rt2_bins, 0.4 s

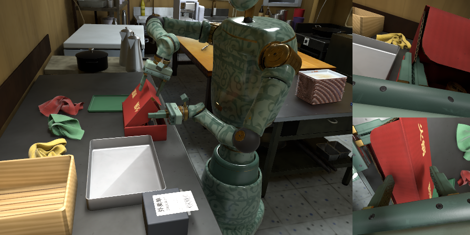R 465 -43 194, 36 -6 -93, 92 -15 36, 68. L 486 40 122, 99 -11 3, -11 -99 5, 2. Base. Camera 788 1012 637, -35 -82 -46, -93 37 4

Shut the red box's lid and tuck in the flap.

0 143 126 117 126 103 128 177 128 128 128 128 128 128 255 128 128 128
